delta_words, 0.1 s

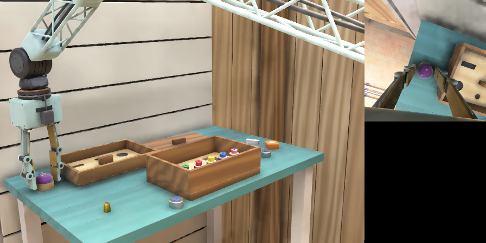R -421 448 1162, 0 100 0, 62 0 78, 68. Base. Camera 484, -1 24 97, 100 2 0

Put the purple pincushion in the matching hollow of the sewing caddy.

R down 1 close 40 B500500500
